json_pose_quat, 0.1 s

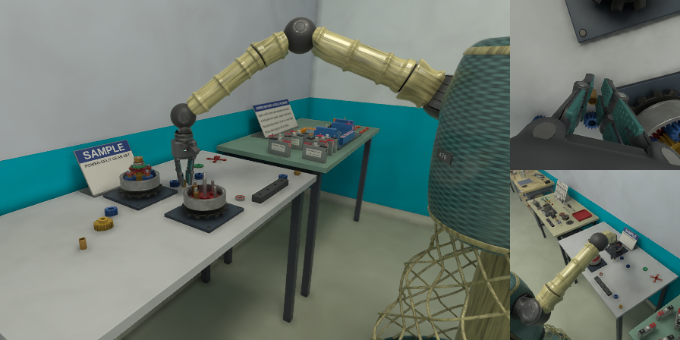R 918 -345 57, 1 0 -100, 91 41 1, 15. Base. Camera 715 767 483, -4 -94 -33, -100 3 3
{"arm": {"position": [0.918, -0.345, 0.057], "rotation": [0.006, 0.545, 0.839, 0.004], "gripper": 0.015}, "base": [0.000, 0.000, 0.000]}

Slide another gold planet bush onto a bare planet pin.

{"arm": {"position": [0.912, -0.337, 0.092], "rotation": [0.005, 0.545, 0.839, 0.003], "gripper": 0.000}}
